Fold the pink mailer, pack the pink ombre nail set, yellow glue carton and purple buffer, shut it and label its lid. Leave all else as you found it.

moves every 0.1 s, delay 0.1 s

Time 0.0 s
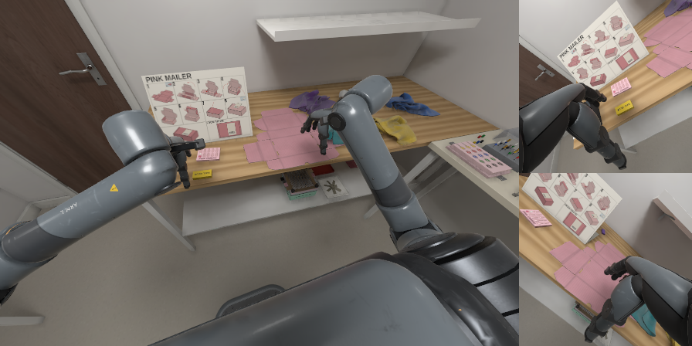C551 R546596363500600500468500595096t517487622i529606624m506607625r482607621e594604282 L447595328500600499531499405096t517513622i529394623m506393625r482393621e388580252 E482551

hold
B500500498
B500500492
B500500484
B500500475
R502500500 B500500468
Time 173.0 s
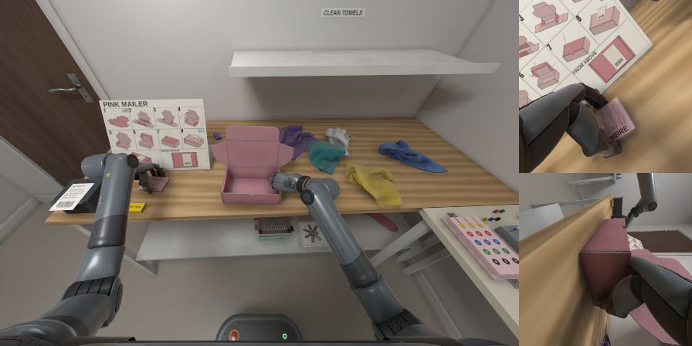C546 R519635366490563577401483501005t514536622i524558623m506559625r486543557e575623249 L391638366500600501490501401076t516496623i528407625m506399624r483407621e413613262 E500546

Lr500500501
Lm500506500r500499500
Lt500497501m500506501
Lm500507501
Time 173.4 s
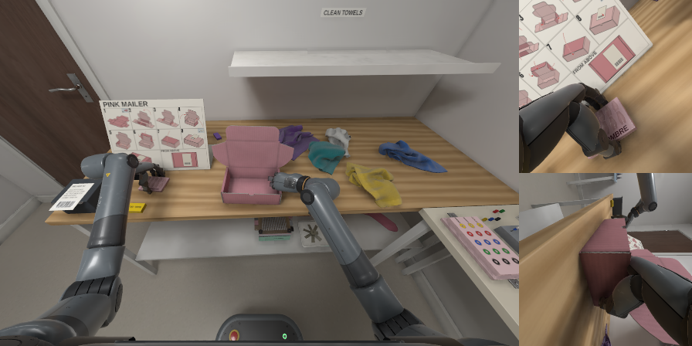C546 R519635366490563577401483501005t514536622i524558623m506559625r486543557e575623249 L391638366500600500490500401075t516496623i528407625m506403624r483407621e413613262 E500546

Lt500498500
Lt500499500
Lm500506500
hold
hold
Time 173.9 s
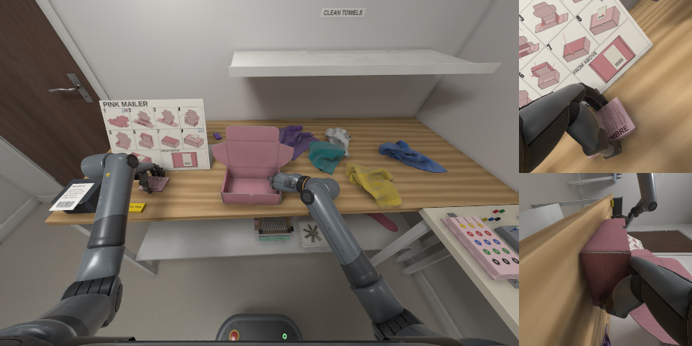C546 R519635366490563577401483501005t514536622i524558623m506559625r486543557e575623249 L391638366500600501490501401073t516496623i528407625m506407624r483407621e413613262 E500546

Lt500496500i500503500m500501500r500501500
Lt501492501i500505501m500502501
Lt501488501i500507501m500503501r500502500
Lm500504501
L500501500499500500500t501488500
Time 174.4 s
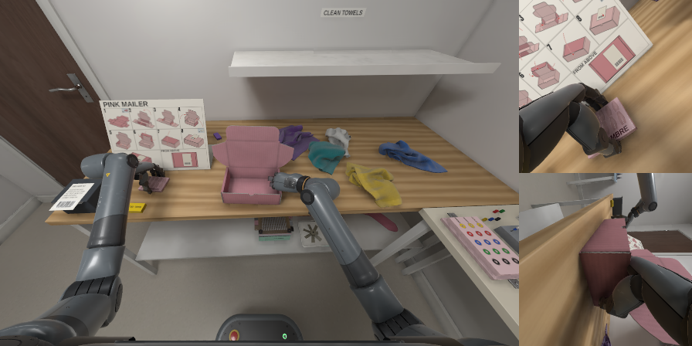C546 R519635366490563577401483501005t514536622i524558623m506559625r486543557e575623249 L391638366500600500490500401072t517495624i528408625m506407624r483407621e413613262 E500546

L499488500r500502500e501499504
L500474500m500504500
L502463501
L505462501500501500500
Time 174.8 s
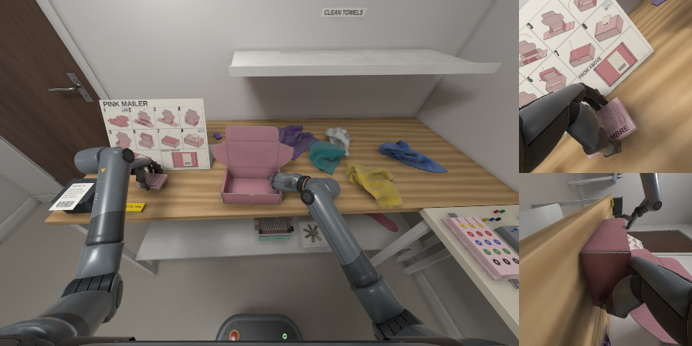C546 R519634366490563577401483501005t514536622i524557623m506559625r486543557e575623249 L391630365500600500490500401071t517495624i528408625m506407625r483408621e413613263 E500546

L516466499
L529472497
L541486494
L549496493499499500500
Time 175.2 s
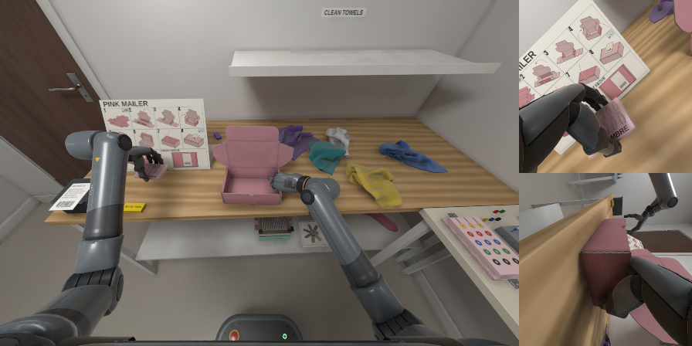C546 R519635366490563577401483501005t514536622i524557623m506559625r486543557e575623249 L400617364500600500489500401071t517495624i528408625m506408625r483408621e413611266 E500546

Rt502508497m500493497 L551501493
L551501494500499500500
L551501494500499500500
L552501494499499500500
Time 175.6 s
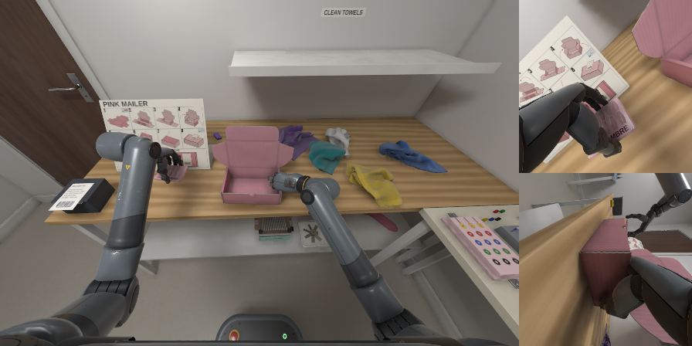C546 R519635366490563577401483501005t514536622i524557623m506559625r486543557e575623249 L422617361500600500491500400071t517495624i528408625m506408625r483408621e421616263 E500546

L552500494499499500500
L552500495499498500500
L552500495
L552499496500499500500e512502503
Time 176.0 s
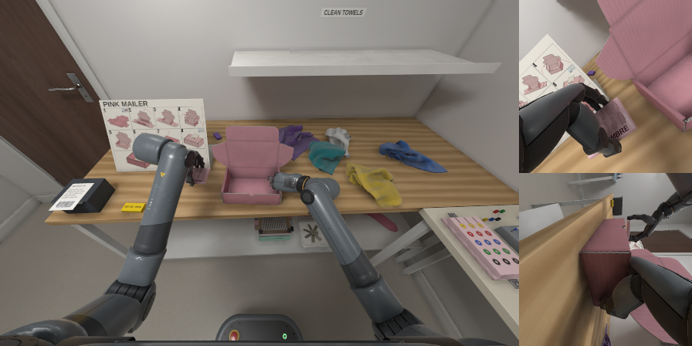C546 R519635366490563577401483501005t514536622i524557623m506559625r486543557e575623249 L444616358500600499493499400071t517495624i528408625m506408625r483408621e429619263 E500546

L553499496e507499505
L551500497500499499500t499489500r500503501e508498508
L552500499500499499500e506495513
L553499501500499500500e507493517
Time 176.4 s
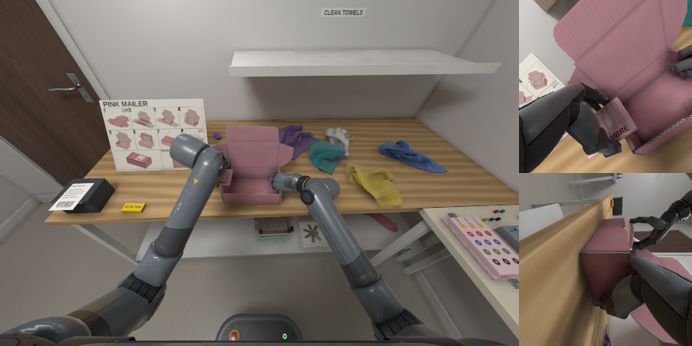C546 R519635366490563577401483501005t514536622i524557623m506559624r486543557e575623249 L466616356500600500495500400071t516495624i528408625m506408625r483408621e433619265 E500546

L552499502499498500500t500489500r500501500e507489521
Re496501497 L551499503e506486524
L544499504500499500500e507487523
L534500504500499499500e511491516
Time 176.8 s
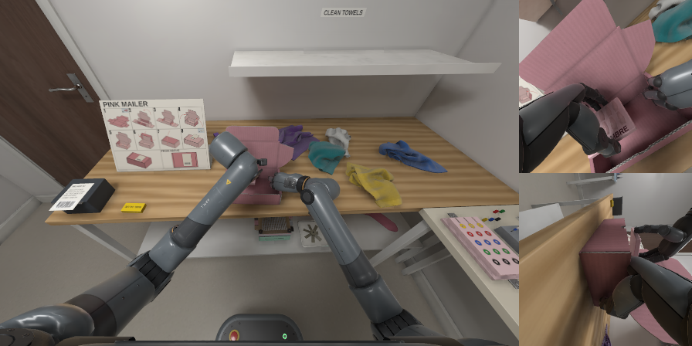C546 R519635366490563577402483501005t514536622i524557623m506559624r486543557e574623249 L488616357500600499497499400071t516495624i528408625m506408625r483407621e436614274 E500546

L519500503500499499500
hold
hold
hold
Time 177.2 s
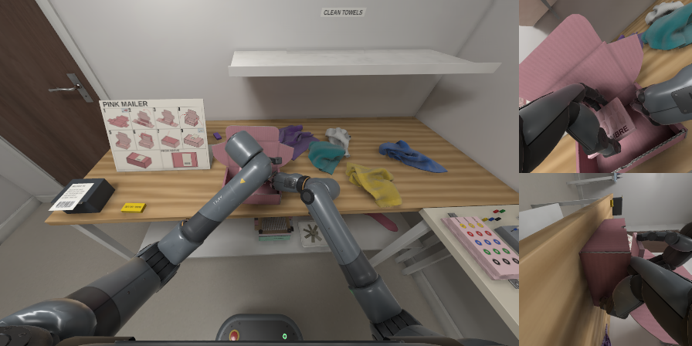C546 R519635366490563577402483501005t514536622i524557623m506559624r486543557e574624249 L495615358500600499498499400071t516495624i528408625m506407625r483407621e439612278 E500546

hold
Lt502489500
hold
hold
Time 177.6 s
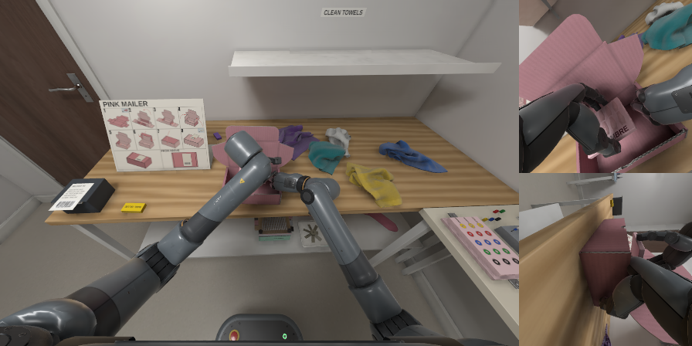C546 R519635366490563577402483501005t514536622i524557623m506559624r486543557e574624249 L495615358500600499498499400071t516495624i528408625m506408625r483407621e439612278 E500546

L501512503
L501524504
L500528503
L500527502
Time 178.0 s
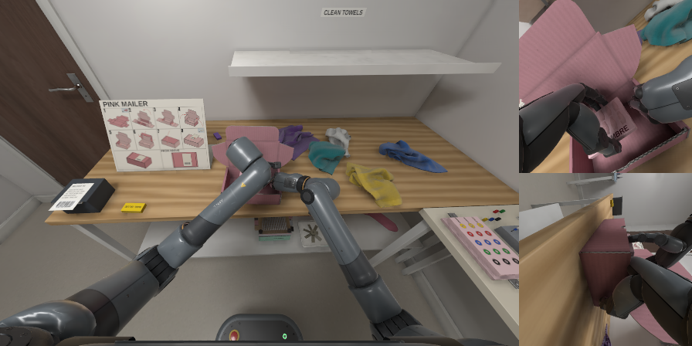C546 R519635366490563577402483501005t514536622i524557623m506559624r486543557e574624249 L495622358500600499498499400071t517495624i528408625m506408625r483407621e439613277 E500546

L501526501
L500526501
L500525501
L500522501
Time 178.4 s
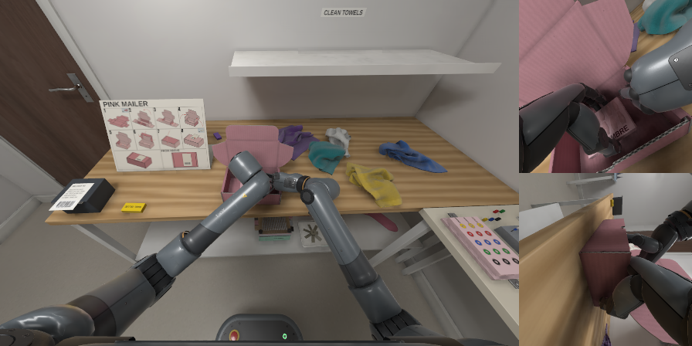C546 R519635366490563577401483502005t514536622i524557623m506559624r486543557e574624249 L495632359500600500498500400071t517495624i528408625m506408625r483407621e437615273 E500546

L501514501
hold
hold
Lt500492500i500505500m500502500
Lt500497500i500502500m500501500r500501500
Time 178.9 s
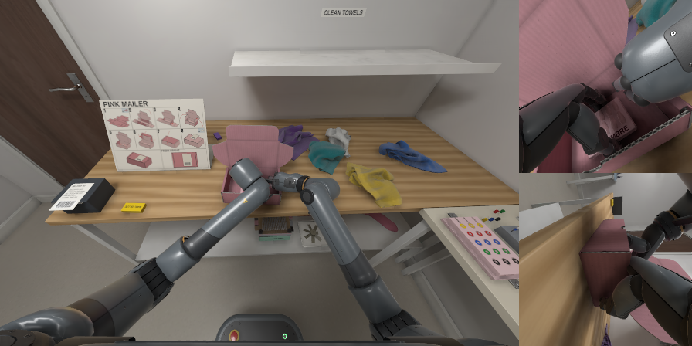C546 R519635366490564577401483502005t514536622i524557623m506559624r486543557e574624249 L495637358500600500498500400071t517495624i528408625m506408625r483407621e437616271 E500546

Rt504509498 Lt500501500i500499500m500499500r500499500
Lt500501500i500498500r500498500
L500501502t500501500i500498500m500497500r500497500
Lt500502500i500497500m500496500r500497500
Lt500503500m500495500
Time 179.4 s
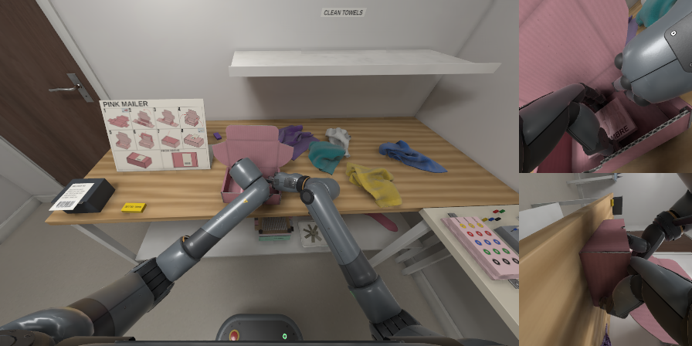C546 R519635366490563577401483502005t514536622i524557623m506559624r486543557e574624249 L495637358500600500498500400074t517497624i528406625m506407625r483405621e437616271 E500546

Li500500501m500494500
Li500501500m500494500
Lm500494500
L500499502m500494500
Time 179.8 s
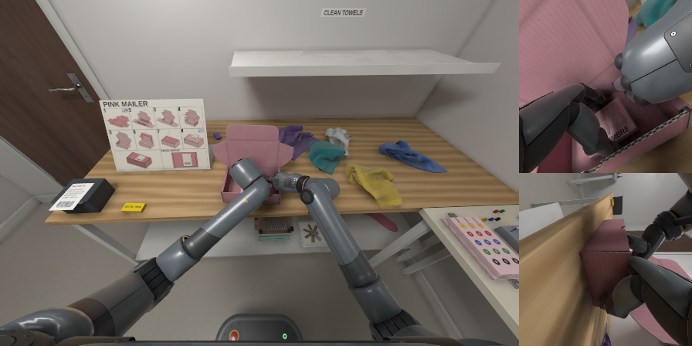C546 R519635366491563577401483502005t514536622i524557623m506559624r486543557e574624249 L495637358500600500498500400079t517500624i528405625m506405625r483404621e437616271 E500546

L500484502
L500466502m500495499
L500454501m500497499
L500452498e504489518
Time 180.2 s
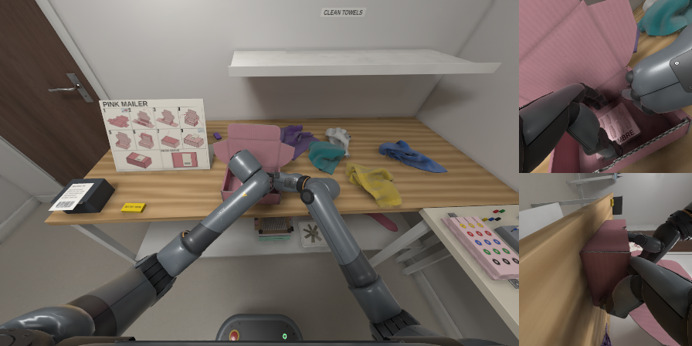C546 R519635366490563577401483502005t514536622i524557623m506559624r486543557e574624249 L495628358501600500498500400081t517500624i528405625m506400625r483404621e438615273 E500546

R500506500 L499460489m500501499
L499474481t500502500m500504500
L500486485m500504500
Li500499500m500503501
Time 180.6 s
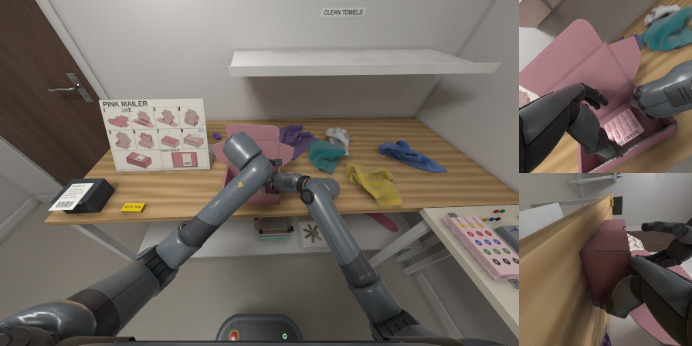C546 R519634366490563577401483502005t514536622i524557623m506559624r486543557e574624249 L495613353501600500498500400082t516501624i528405625m506402624r483404621e439613277 E500546

hold
R501506500
L497501501t500497500i500503500m500503500r500502500
L483501499t500492500i499508500m500508500r501508500
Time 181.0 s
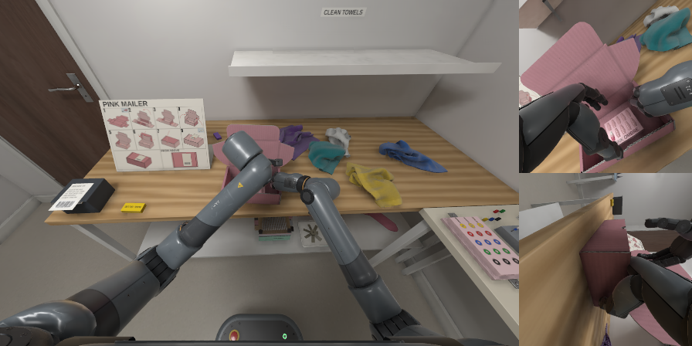C546 R519634366490563577401483502005t514536622i524557623m506559624r486543557e574624249 L495612352500600499498499400082t516502624i528404625m506404625r483404621e439613277 E500546

L465502496t500488500i499512500m500512500r501511500
L453503494t500496500i500502500m500501500r501506500
L448503494t501482499i499509500m500505499r500505500
L447502494t500498500i500503500m500504500
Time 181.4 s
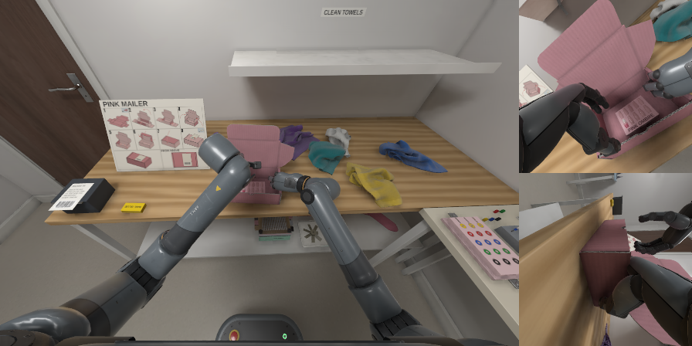C546 R519634366490563577401483502005t514536622i524557623m506559624r486543557e574624249 L480613350501600500498500400064t517493624i527413625m506411625r484413621e432615271 E500546

L446502493t501490500i500507500m500505500
L447503493t500505500i500499500e471501475
L446503493
L447503494
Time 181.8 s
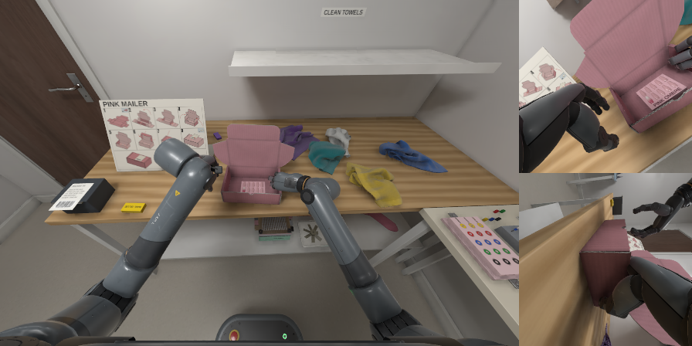C546 R519634366490563577401483502005t514536622i524557623m506559624r486543557e574624249 L456614347501600500498500400053t517486624i527418625m506416625r484416621e420617260 E500546

L446503494
L447502493
L446502493
L447503494
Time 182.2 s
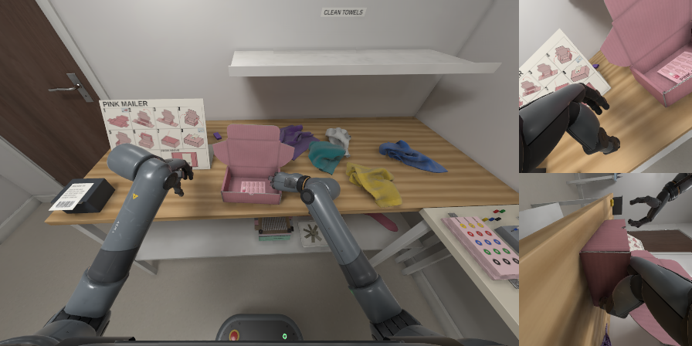C546 R519634366490563577401483502005t514536622i524557623m506559624r486543557e574624249 L433614343501600499498499400057t517490623i527417625m506416625r484416621e411616250 E500546

L447503494
L447502493
L447502493
L447503493
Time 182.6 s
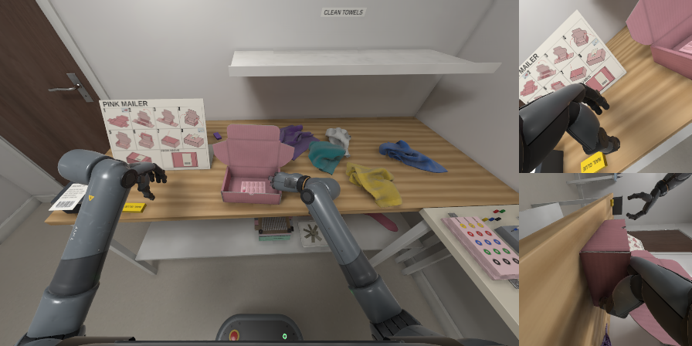C546 R519634366490563577401483502005t514536622i524557623m506559624r486543557e574624249 L410615340501600499498499400057t517490623i527417625m506416625r484416621e405614241 E500546

L448503493
L454502494
L463501496
L480501498
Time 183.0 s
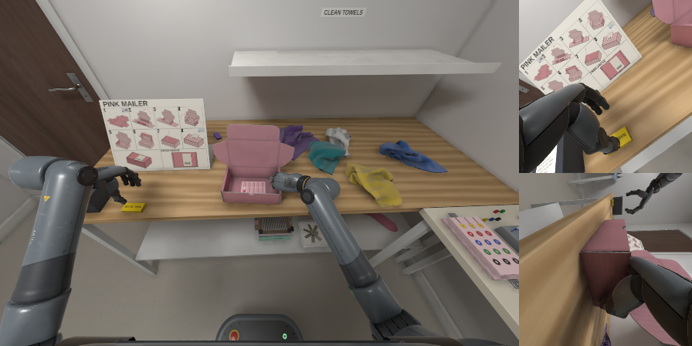C546 R519634366490563577401483502005t514536622i524557623m506559624r486543557e574624249 L389616337501600499498499400057t517490623i527417625m506416625r484416621e401611237 E500546

L494501500
hold
hold
hold
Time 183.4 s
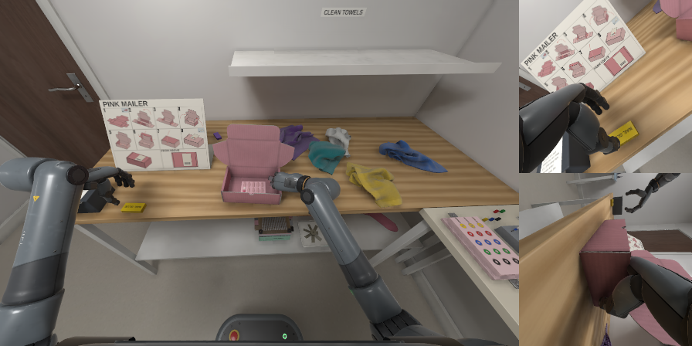C546 R519634366490563577401483502005t514536622i524557623m506559624r486543557e574624249 L386616336500600499498499400057t517490623i527417625m506416625r484416621e400610237 E500546

hold
L501500501
hold
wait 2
L499513501
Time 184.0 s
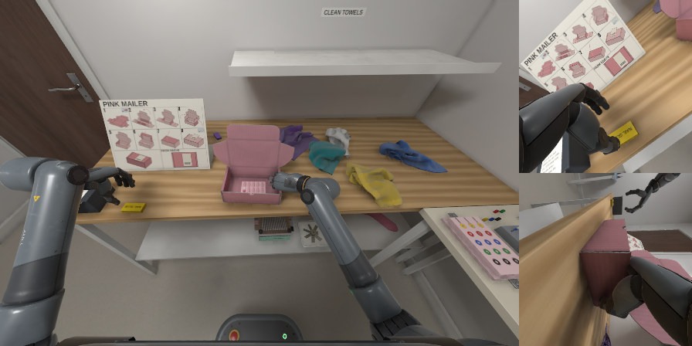C546 R519634366490563577401483502005t514536622i524557623m506559624r486543557e574624249 L386616336500600499498499400057t517490623i527417625m506416625r484416621e400610237 E500546

L498527502500501500500
L497533502
L497531502
L499527501
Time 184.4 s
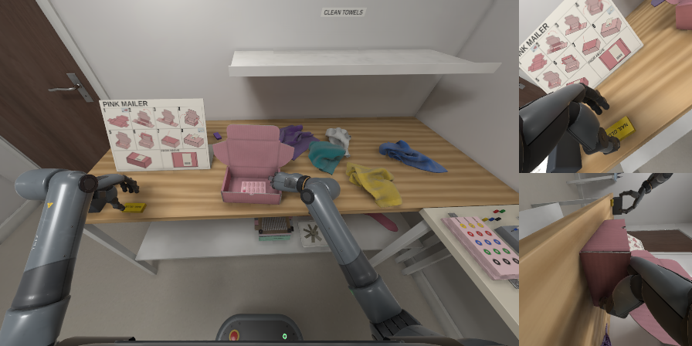C546 R519634366490563577401483502005t514536622i524557623m506559624r486543557e574624249 L385627337500600499497499400057t517490623i527417625m506416625r484416621e402612234 E500546

L501524501
L501522500
L500520500
L500512501
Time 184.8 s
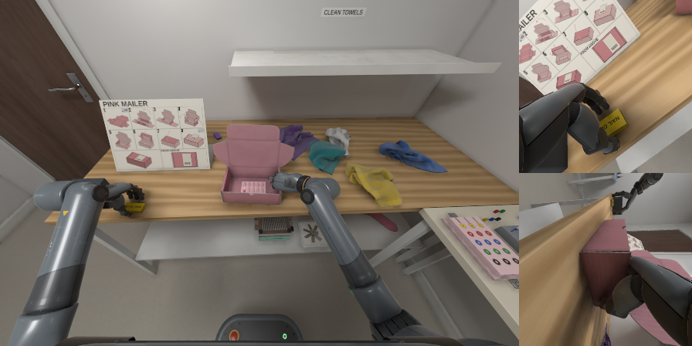C546 R519634366490563577401483502005t514536622i524557623m506559624r486543557e574624249 L385637337500600499497499400057t517490623i527417625m506416625r484416621e404614232 E500546

L500506500
hold
Rt502509497m500494498
Lt500497500i500502500m500502500r500503500
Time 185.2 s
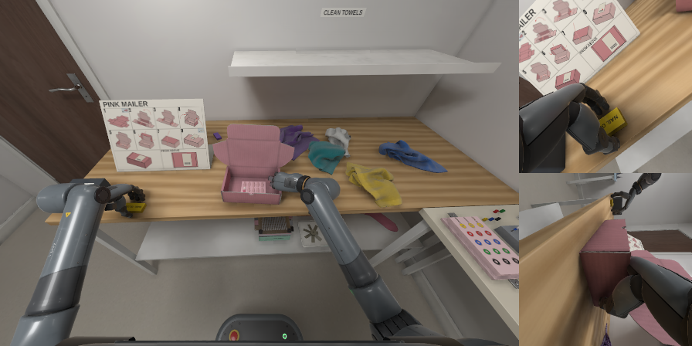C546 R519634366490563577402483502005t514536622i524557623m506559625r486543557e573624249 L384638337500600500497500400056t517490623i527417625m506417624r484416621e405614231 E500546

L500502500t500495500i500505500m500505500r500505500
L500499500
Lt500495500m500505500r500505500
L500499501t500496500i500505500m500505500r500505500
Lt500496500i500505500m500505500r500505500
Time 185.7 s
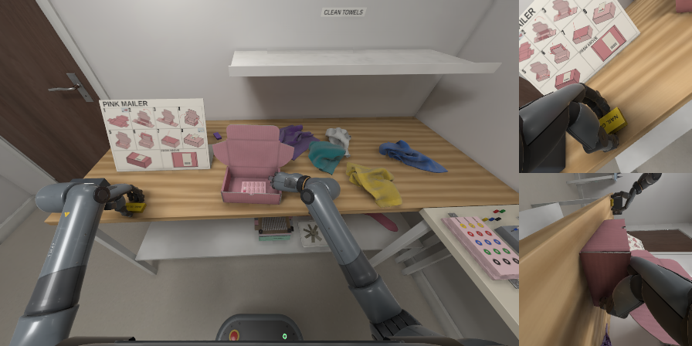C546 R519634366490564577401483502005t514536622i524557623m506559625r486543557e574624249 L385637337500600499497499400047t517485623i526422625m506422624r485421621e405614231 E500546

Lt500497500i500505500m500505500r500505500
Lt500496500i499505500m500505500r500506500
Lt500496500i499506500m500505500r500506500
Lt500496500i499506500m500505500r500506500
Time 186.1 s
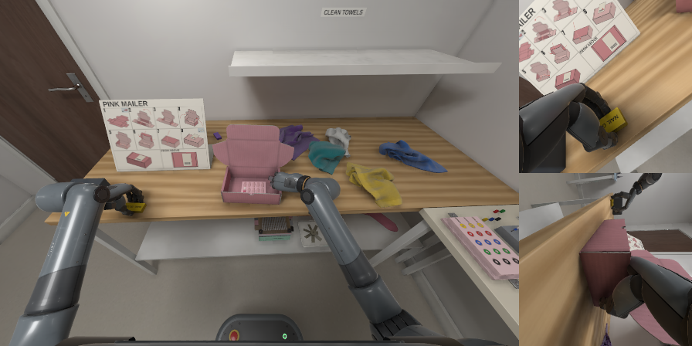C546 R519634366490564577401483502005t514536622i524557623m506559625r486543557e574624249 L385637337500600499497499400037t517481623i526427625m506428624r485427621e405614231 E500546

Lt500501500i499506500m500505500r501506500
Lt500497500i500502500m500499500
L500498501t500492499i500502499m500499500r500501499
L500487501t501486498i500503499m500501499r500502499
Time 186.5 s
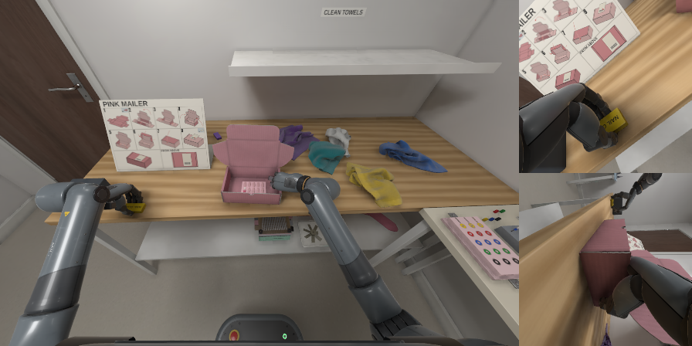C546 R519634366490564577401483502005t514536622i524557623m506559625r486543557e574624249 L385637337500600499497499400033t517482624i525432625m506432625r486434622e405614231 E500546

L501475501i500505498
L502467500t500488498i499508498m500504499r500501500
L504464500
L514466502r500502499
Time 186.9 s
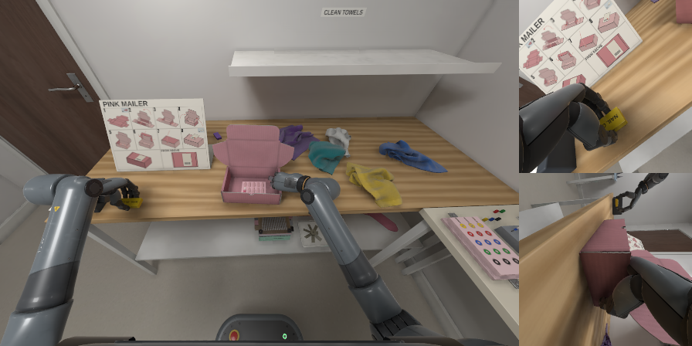C546 R519634366490564577401483502005t514536622i524557623m506559625r486543557e574624249 L385628337500600499497499400031t517478624i525431625m506431624r486433621e402613233 E500546

L526472505500499500500e501500512
L539483508
L548494511
L551499512
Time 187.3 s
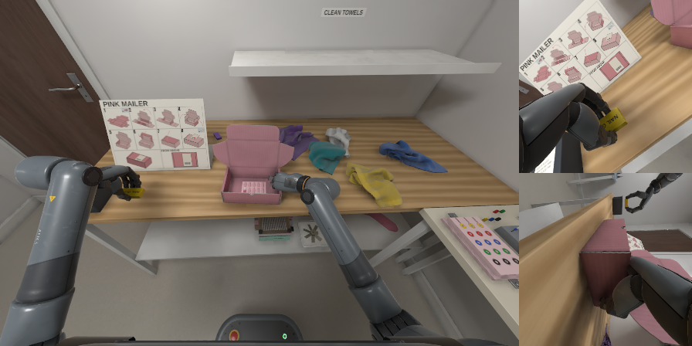C546 R519635366490564577401483502005t514536622i524557623m506559625r486543557e574624249 L395616339500600500498500400030t517479624i525432625m506432624r486433621e402612238 E500546

L551500512i500507499r500501500
L551500512
L551500512
L552500512
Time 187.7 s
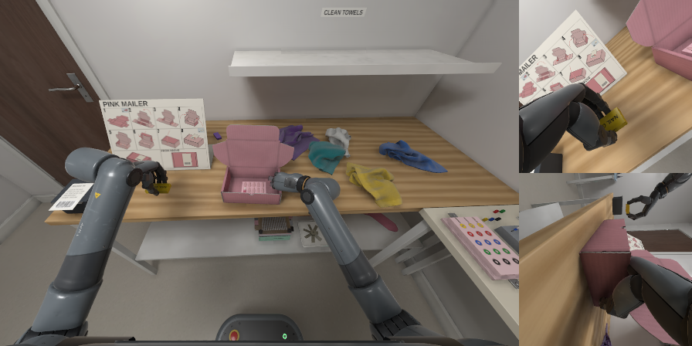C546 R519635366490564577401483502005t514536622i524557623m506559625r486543557e574624249 L417616343500600500498500400030t517479624i525432625m506432624r486432621e406614244 E500546

Rt504509497 L551500511
L551500512
L551500512
L551500512
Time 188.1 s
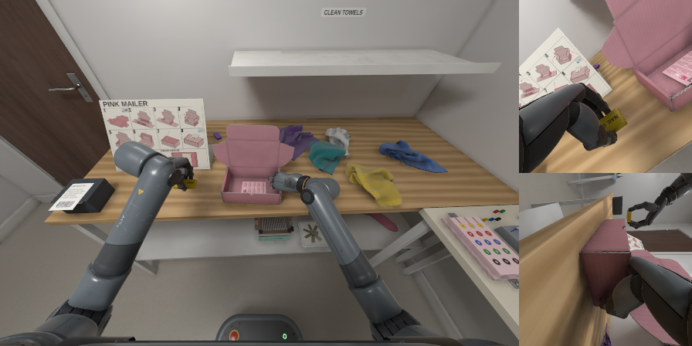C546 R519634366490563577401483502005t514536622i524557623m506559625r486543557e574624249 L439615348500600500498500400030t517479624i525432625m506432624r486432621e412615254 E500546

L551500511
L550500511
L550500511
L551500512
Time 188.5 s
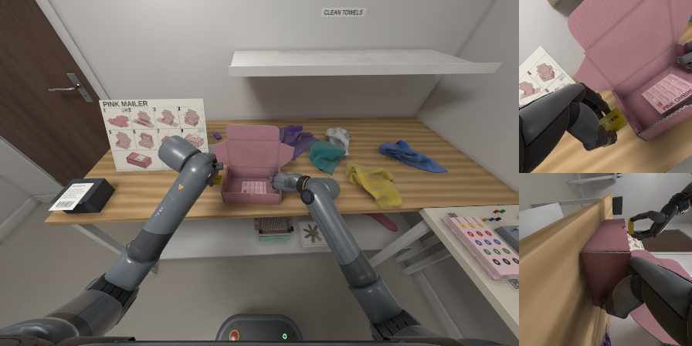C546 R519634366490563577401483502005t514536622i524557623m506559625r486543557e574624249 L461615353500600500498500400030t517479624i525432625m506432624r486432621e421615264 E500546

L550500512
L543500510
L535500508
L520500504
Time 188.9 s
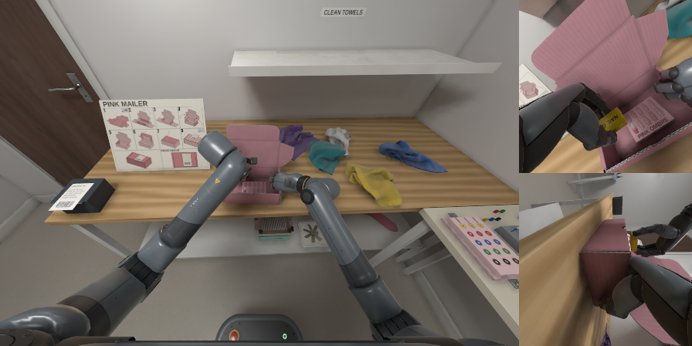C546 R519634366490563577401483502005t514536622i524557623m506559625r486543557e574624249 L481615358500600500498500400030t517479624i525432625m506432624r486432621e432613274 E500546

hold
hold
L499501501t502488497
hold
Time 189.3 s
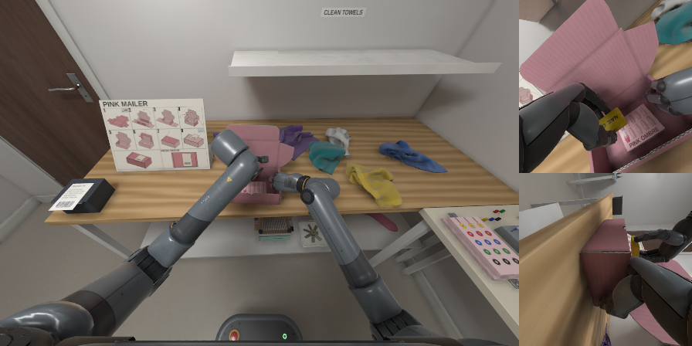C546 R519634366490563577401483502005t514536622i524557623m506559625r486543557e574624249 L487615358500600500498500400030t517479624i525432625m506432624r486432621e435613276 E500546

hold
hold
hold
L500501501
hold
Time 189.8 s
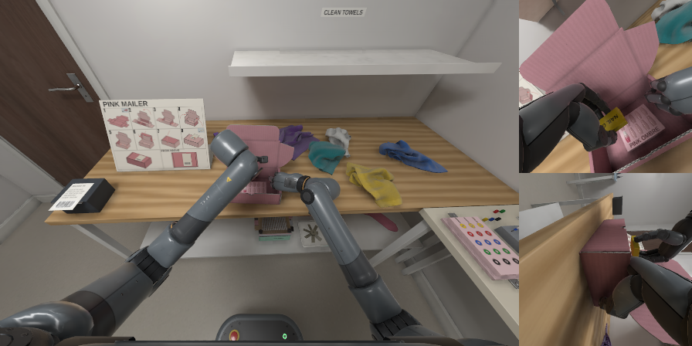C546 R519634366490563577401483502005t514536622i524557623m506559625r486543557e574624249 L486615359500600500498500400030t517478623i525432625m506432624r486432621e435613276 E500546

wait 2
L500514501500501500500
L499528502
L499532502
L500529501
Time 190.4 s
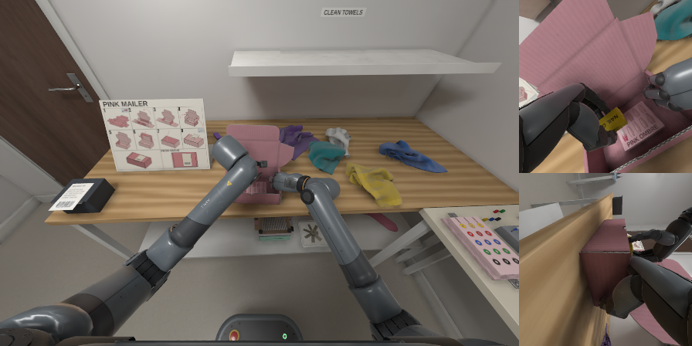C546 R519634366490563577401483502005t514536622i524557623m506559625r486543557e574624249 L486621359500600500497500400030t517478623i525432625m506432624r486432621e434614274 E500546

L500528500
L500525501
L500516501
hold
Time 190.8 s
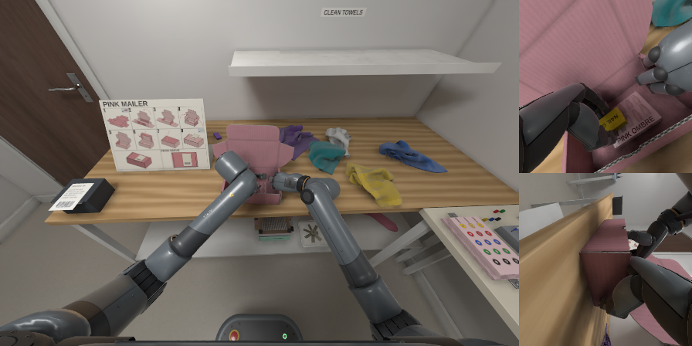C546 R519634366490563577401483502005t514536622i524557623m506559625r486543557e574624249 L486632359500600500497500400030t517478623i525432625m506432624r486432621e433617269 E500546

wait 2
Lt500494499i500504499m500501500r500501500
Lt501500500i500501500m500501500r500501500
Lt500501500i500499500m500499500r500499500
Lt500501500i500498500m500498500r500498500
Lt500502500i500497500m500497500r500497500
Lt500502500i500497500m500497500r500496500
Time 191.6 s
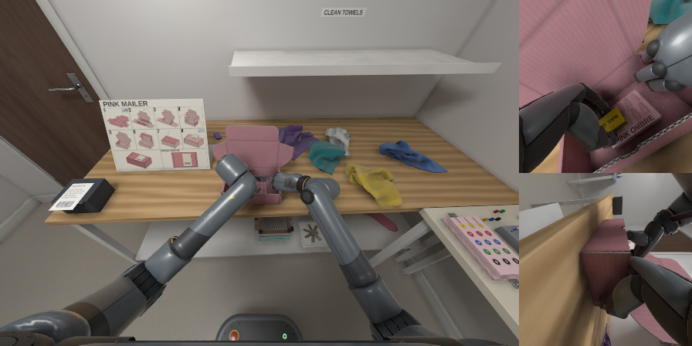C546 R519634366490563577401483502005t514536622i524557623m506559625r486543557e574624249 L486634359500600500497500400033t517480623i526431625m506431625r486432621e433617269 E500546

Lt500505500i501491500m500494500r499493500
Lt500503500
Lt499500500i501492500
Li500495499
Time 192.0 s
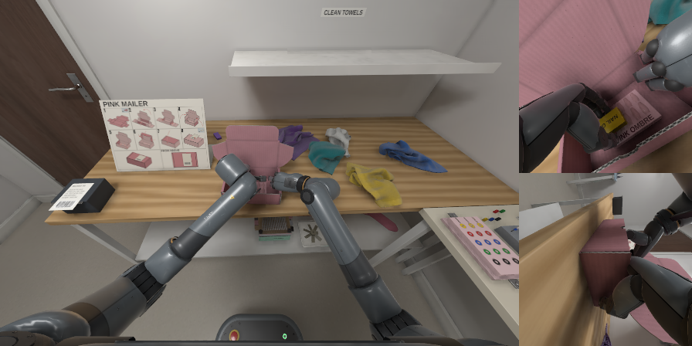C546 R519634366490563577401483502005t514536622i524557623m506559625r486543557e574624249 L486634359500600500497500400043t517484623i526424625m506425625r485425621e432617269 E500546

L500493501
L500478501i500499500
L501464500i500503500
L501458499
